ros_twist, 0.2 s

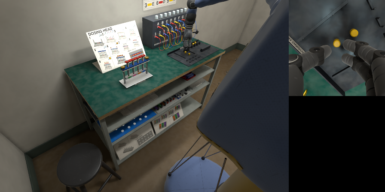R 725 -566 849, -1 -1 -100, -74 67 0, 20, tips 0 -22 177, 15 21 178, -15 21 178. Base. Camera 25 554 1474, 54 -49 -68, -67 -74 -1

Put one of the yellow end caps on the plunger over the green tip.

twist: {linear: {x: -0.001, y: -0.006, z: -0.069}, angular: {x: 0.00, y: 0.00, z: 0.00}}
gripper: {position: 0.020}
thumb: {thumb_x: 0.000, thumb_y: 0.000, thumb_z: 0.000}
index: {index_x: 0.000, index_y: 0.000, index_z: 0.000}
middle: {middle_x: 0.000, middle_y: 0.000, middle_z: 0.000}
cmd_vel: {linear: {x: 0.000, y: 0.000}, angular: {z: 0.00}}
